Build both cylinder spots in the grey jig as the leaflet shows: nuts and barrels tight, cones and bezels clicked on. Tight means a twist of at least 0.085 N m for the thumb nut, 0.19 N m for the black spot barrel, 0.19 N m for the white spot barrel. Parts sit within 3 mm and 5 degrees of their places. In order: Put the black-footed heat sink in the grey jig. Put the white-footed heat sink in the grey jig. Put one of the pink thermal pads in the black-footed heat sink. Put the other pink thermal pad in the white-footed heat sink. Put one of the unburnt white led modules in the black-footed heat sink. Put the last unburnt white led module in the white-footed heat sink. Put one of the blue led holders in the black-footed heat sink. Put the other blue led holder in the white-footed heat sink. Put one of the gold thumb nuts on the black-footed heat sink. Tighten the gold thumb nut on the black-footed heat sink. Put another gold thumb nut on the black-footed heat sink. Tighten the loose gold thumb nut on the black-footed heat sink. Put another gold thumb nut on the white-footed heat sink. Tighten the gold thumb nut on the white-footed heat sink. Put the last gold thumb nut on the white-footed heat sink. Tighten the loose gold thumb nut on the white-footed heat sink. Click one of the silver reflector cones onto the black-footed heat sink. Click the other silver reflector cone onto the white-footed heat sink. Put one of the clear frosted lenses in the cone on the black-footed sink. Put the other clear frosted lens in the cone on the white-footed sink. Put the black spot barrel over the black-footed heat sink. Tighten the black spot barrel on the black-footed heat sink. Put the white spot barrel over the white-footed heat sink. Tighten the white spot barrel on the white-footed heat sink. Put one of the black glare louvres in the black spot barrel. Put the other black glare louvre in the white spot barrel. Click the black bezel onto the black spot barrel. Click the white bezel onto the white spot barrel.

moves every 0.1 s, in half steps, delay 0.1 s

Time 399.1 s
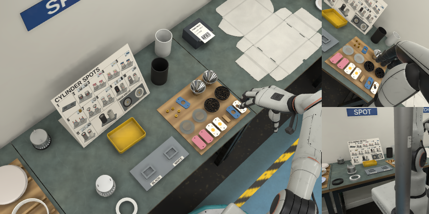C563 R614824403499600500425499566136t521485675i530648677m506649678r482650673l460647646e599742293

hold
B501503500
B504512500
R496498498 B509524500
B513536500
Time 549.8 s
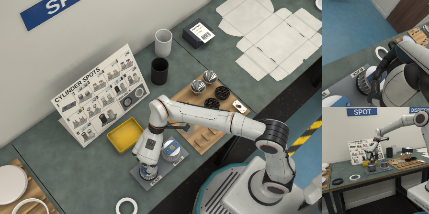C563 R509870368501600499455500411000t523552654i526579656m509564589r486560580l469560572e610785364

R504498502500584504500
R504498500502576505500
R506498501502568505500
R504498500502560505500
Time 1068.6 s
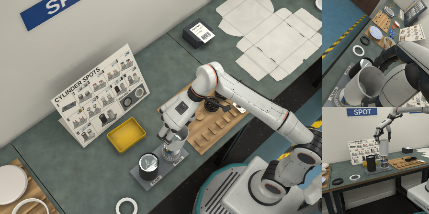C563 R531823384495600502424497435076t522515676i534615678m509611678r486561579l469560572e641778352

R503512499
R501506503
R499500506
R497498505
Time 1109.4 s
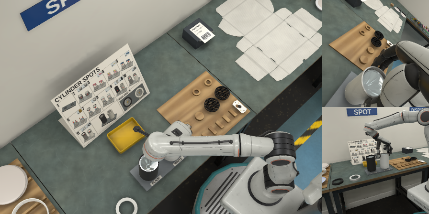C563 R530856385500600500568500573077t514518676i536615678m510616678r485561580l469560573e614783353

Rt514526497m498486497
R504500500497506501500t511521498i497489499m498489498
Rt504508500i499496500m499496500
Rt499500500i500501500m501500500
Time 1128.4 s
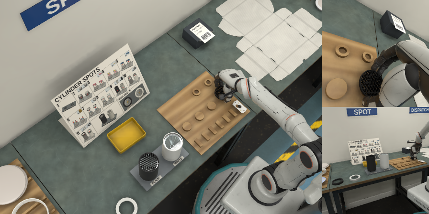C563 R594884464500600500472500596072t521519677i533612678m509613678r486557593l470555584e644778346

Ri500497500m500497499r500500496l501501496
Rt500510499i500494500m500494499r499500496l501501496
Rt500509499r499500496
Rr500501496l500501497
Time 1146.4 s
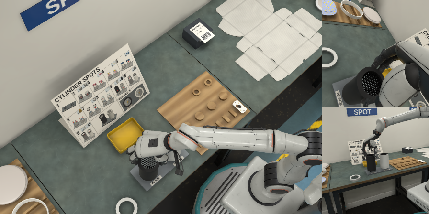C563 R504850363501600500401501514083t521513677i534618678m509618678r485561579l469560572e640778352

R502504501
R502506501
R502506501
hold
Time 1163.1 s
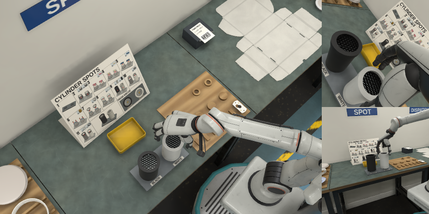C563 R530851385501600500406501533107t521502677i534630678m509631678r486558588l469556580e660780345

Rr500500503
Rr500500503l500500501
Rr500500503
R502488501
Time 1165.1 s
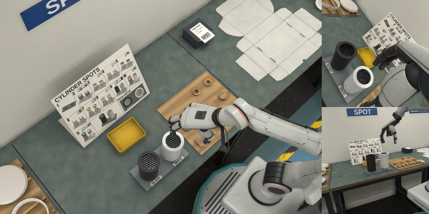C563 R544823380501600500406501533107t521502677i534630678m509631678r486558593l469555584e672784341

hold
hold
hold
hold
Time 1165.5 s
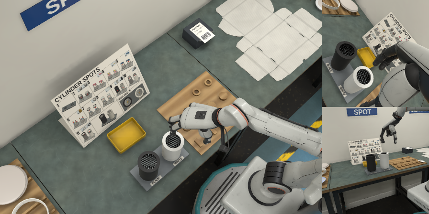C563 R544823380501600500406501533107t521502677i534630678m509631678r486558593l469555584e672784341

hold
hold
hold
hold
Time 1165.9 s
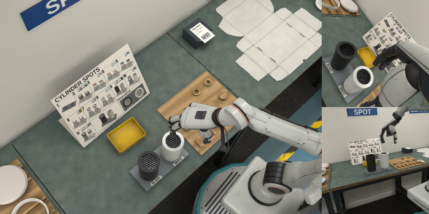C563 R544823380501600500406501533107t521502677i534630678m509631678r486558593l469555584e672784341

done
